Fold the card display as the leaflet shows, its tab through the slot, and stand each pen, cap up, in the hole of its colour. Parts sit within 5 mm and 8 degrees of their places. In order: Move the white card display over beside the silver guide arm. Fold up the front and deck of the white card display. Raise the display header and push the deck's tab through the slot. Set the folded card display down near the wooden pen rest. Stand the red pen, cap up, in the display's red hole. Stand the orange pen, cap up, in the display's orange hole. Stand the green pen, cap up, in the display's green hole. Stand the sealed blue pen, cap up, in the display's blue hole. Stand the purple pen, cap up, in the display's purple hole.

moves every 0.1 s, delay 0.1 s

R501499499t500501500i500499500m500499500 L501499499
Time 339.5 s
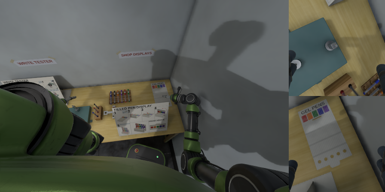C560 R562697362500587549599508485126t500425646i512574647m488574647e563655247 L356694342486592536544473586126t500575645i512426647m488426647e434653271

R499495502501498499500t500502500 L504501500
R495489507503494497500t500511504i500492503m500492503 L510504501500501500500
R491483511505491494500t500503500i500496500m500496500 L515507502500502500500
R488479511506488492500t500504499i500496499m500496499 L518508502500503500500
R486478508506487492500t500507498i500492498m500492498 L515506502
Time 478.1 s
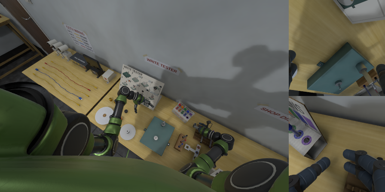C560 R616723312502581558599508485020t500481646i512518647m488518647e561656235 L503708342535590475594469516126t500575645i512426647m488426647e454655268

R530504487479511502500i500499500
R530504487479510501500
R530504487478510502500
R529503487478510502500
R528503487479510502500t500501500m500499500
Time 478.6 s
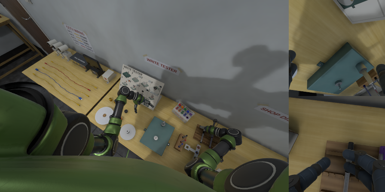C560 R629726306506595530595503468020t500481646i512518647m488518647e571655240 L502708342535590475594469516126t500575645i512426647m488426647e454655268

R527502487479510502500
R526502487479510502500
R524501487478509503500
R522500487478508503500i500499500
R519498487478507504500
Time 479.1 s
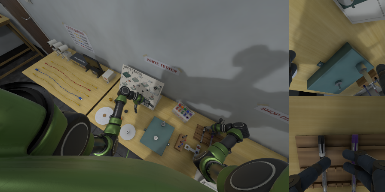C560 R640727300505600498589495455018t500482646i512517647m488517647e583652249 L502708342535591475594469516126t500575645i512426647m488426647e454655268

R515498488479506505500
R509503491484505504500
R505508494489503503500
R501508496
hold
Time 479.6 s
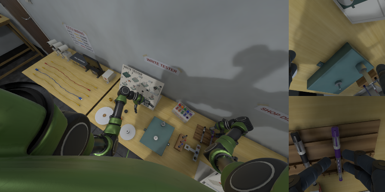C560 R645729295498596473586488451018t500482646i512517647m488517647e593647256 L502708342535591475594469516126t500575645i512426647m488426647e454655268

hold
R499499499500500500500
hold
hold
R499507497
R498515495500499500500
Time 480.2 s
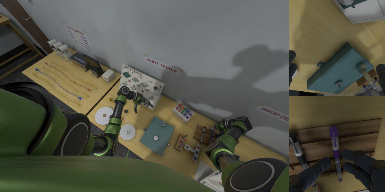C560 R645730295498596472586488451018t500482646i512517647m488517647e593647256 L502708342535591475594469516126t500575645i512426647m488426647e454655268

R497521492
R498522492
R498515494
hold
hold
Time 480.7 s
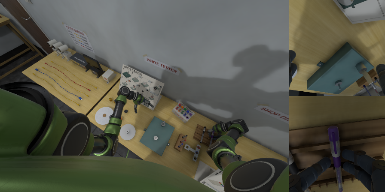C560 R644737293498596472587488452018t500482646i512517647m488517647e595646257 L502708342535591475594469516126t500575645i512426647m488426647e454655268

Rt500505500i500496500m500496500
Rt500506500i500495500m500495500
Rt500506500i500495500m500495500
Rt500506500i500495500m500495500
Rt500502499i500499500m500499500
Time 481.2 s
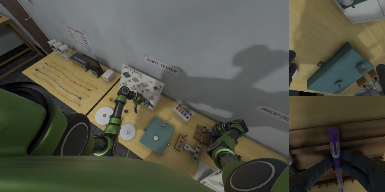C560 R644737293498596472587488452009t500487647i512513647m488513647e595646257 L502708342535591475594469516126t500575645i512426647m488426647e454655268

Rt500505497i500497498m500497498
Rt500508496i500494497m500495497
hold
hold
R499492500
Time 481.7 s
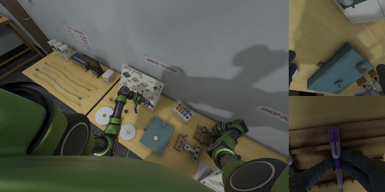C560 R644737293498596472587488452008t500488645i512513647m488513646e595646257 L502708342535591475594469516126t500575645i512426647m488426647e454655268

R499484500
R499478499
R499477499
R499483499
hold
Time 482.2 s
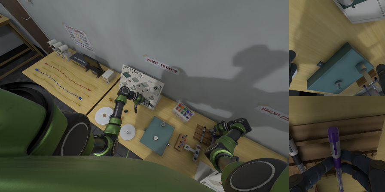C560 R645730293498596472587488452008t500488645i512512646m488513646e592647255 L502708342535591475594469516126t500575645i512426647m488426647e454655268

hold
R499499499
hold
hold
R495495509505499498500
R491490518510498496500
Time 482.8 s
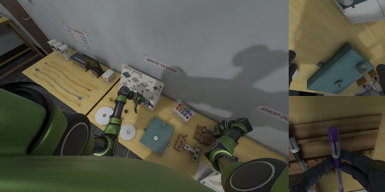C560 R644729293498596473587488452008t500488645i512512646m488513646e591648254 L502708342535591475594469516126t500575645i512426647m488426647e454655268

R486486526515496495500
R482484528519494495500
R479483526521493496500
R477483523522492497500
R477483520522492498500
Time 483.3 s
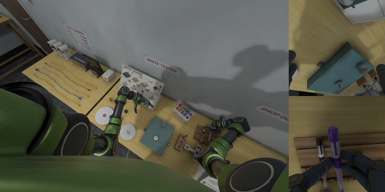C560 R638723305506600499590495457008t500488645i512512646m488513646e581652248 L502708342535590475594469516126t500575645i512426647m488426647e454655268

R477484518521491498500
R477484516521491498500
R476483514521490498500
R475483513522490499500
R475482513522490499500
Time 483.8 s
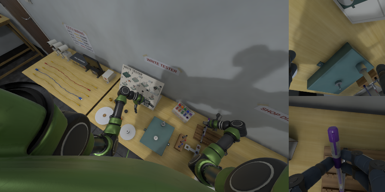C560 R629717312506596527595503468008t500488645i512512646m488513646e573654243 L502708342535591475594469516126t500575645i512426647m488426647e454655268

R475483513521490499500
R475483512521491498500
R475483511521491499500
R475483511522490499500
R475483511521490499500
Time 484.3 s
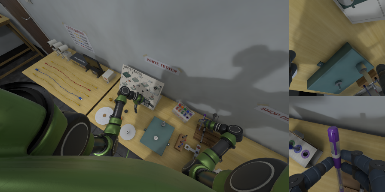C560 R617709319501581559598509485008t500488645i512512646m488513646e563656236 L502708342535590475594469516126t500575645i512426647m488426647e454655268

R474483511521490498500
R475483511521490498500
R475484511521490498500
R476485511522490499500
R476486510522490499500
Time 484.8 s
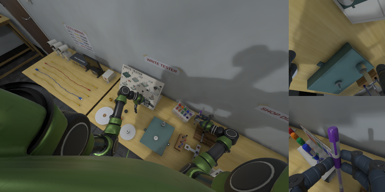C560 R608702324494562578600509501008t500488645i512512646m488513646e559656233 L502708342535590475594469516126t500575645i512426647m488426647e454655268

R477488509522490499500
R479490508521491498500
R483495506520491498500
R487500504519491499500
R492511502513493499500
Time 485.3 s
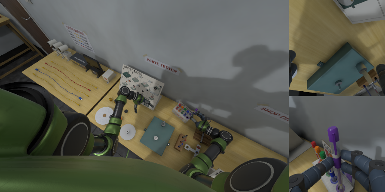C560 R598698329482533593598503518008t500488645i512512646m488513646e558656232 L503708342535590475594469516126t500575645i512426647m488426647e454655268

R495520501
R498518500
hold
R499503499500500500500
hold
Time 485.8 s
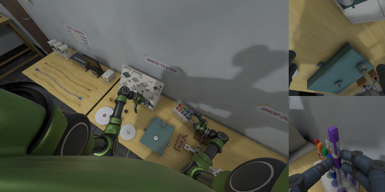C560 R597703329479528594598502522008t500488645i512512646m488513646e561656234 L502708342535590475594469516126t500575645i512426647m488426647e454655268

hold
hold
R501502499501500500500
R501505499
R501507499
R500507499
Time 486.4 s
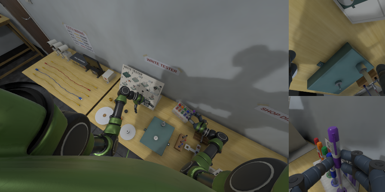C560 R597705329479527594598502522008t500488645i512512646m488513646e561656235 L502708342535590475594469516126t500575645i512426647m488426647e454655268

R500506499t500506498i500494498
R500506499
R500504499
hold
hold
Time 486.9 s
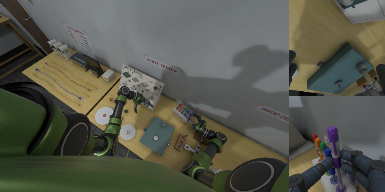C560 R598707329479527594598502522008t500488646i512512646m488513646e563656236 L502708342535590475594469516126t500575645i512426647m488426647e454655268

hold
R499510499500500501500
R498521499
R499528499
R499528499
R500522499
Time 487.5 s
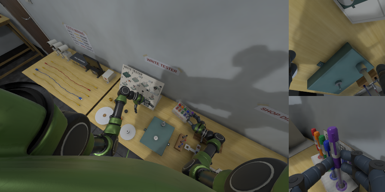C560 R597714329479526594598503522008t500488646i512512646m488513646e566655238 L503708342535590475594469516126t500575645i512426647m488426647e454655268

R499516499
R500510499500500500500
R499506499t500505498i500496498m500496499
Rt500502500i500498500m500499500
Rt500499500i500501500m500501500
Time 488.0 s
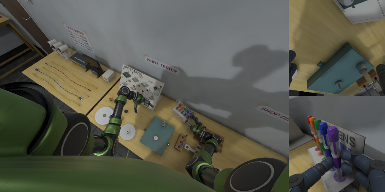C560 R597720329478526594598503522008t500488646i512512646m488513646e569655240 L502708342535590475594469516126t500575645i512426647m488426647e454655268

Rt500498500i500502500m500502500
Rt500497500i500503500m500504500
R500500500t500496500i500504500m500505500
Rt500494500i500505500
Rm500503500
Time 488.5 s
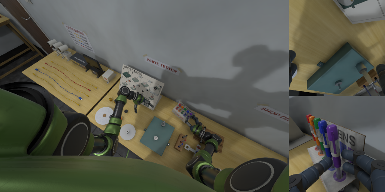C560 R597720329478526594598503522018t500483646i512517647m488518646e569655240 L502708342535590475594469516126t500575645i512426647m488426647e454655268

hold
hold
hold
hold
R501496489500501500500
R502492480500502499500
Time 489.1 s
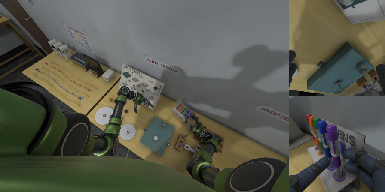C560 R597720329478526594598503522023t500480646i512519647m488519646e569655240 L502708342535590475594469516126t500575645i512426647m488426647e454655268

R502486473498504498500
R500482474497506497500t500496500i500504500m500504500
R498482481t500495500i500505500m500505500
R495486489t500497500i500503500m500503500
R491489495501500500500t500492500i500508500m500508500
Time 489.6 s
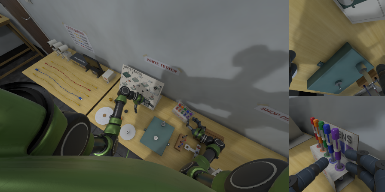C560 R598715320485530594599501516030t500476646i512523647m488523646e558656233 L503708342535590475594469516126t500575645i512426647m488426647e454655268

R487489497502498501500t500497500i500504500m500504500
R483488497503496502500t500490500i500510500m500510500
R482487496503494503500
R486490496
R492494497
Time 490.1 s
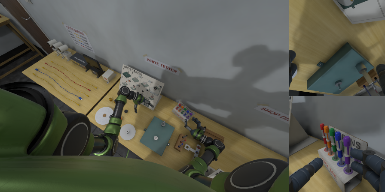C560 R593710319481527594598502519048t500467646i512532647m488532647e555655231 L502708342535590475594469516126t500575645i512426647m488426647e454655268

hold
hold
hold
hold
hold
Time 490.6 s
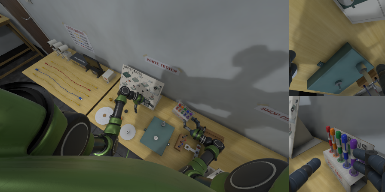C560 R591709318479526594598503521052t500465646i512534647m488534646e554655230 L502708342535590475594469516126t500575645i512426647m488426647e454655268

hold
hold
hold
hold
hold
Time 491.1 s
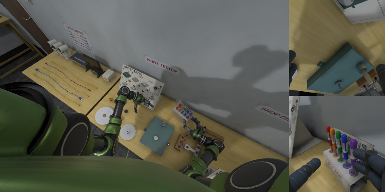C560 R591709318479526594598503521052t500465646i512534647m488534646e554655230 L503708342535590475594469516126t500575645i512426647m488426647e454655268

done
